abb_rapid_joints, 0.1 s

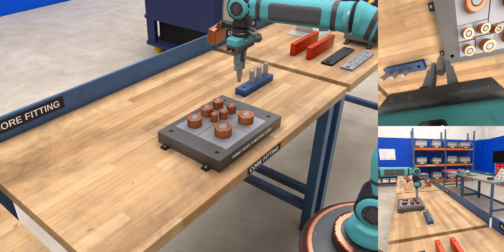R joints -7 -3 94 0 88 8, 628 71 1041, 0 -1 -100, 1 100 -1, 21. Camera -150 1231 1619, 57 -64 -51, -75 -66 -2
MoveAbsJ [-7.4,-2.6,94.0,-0.4,88.2,7.9], vmax, fine, tool0;
g_MoveTo 21.1;

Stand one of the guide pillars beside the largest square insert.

MoveAbsJ [-14.4,-4.3,96.2,-0.1,87.9,14.9], vmax, fine, tool0;
g_MoveTo 0.3;
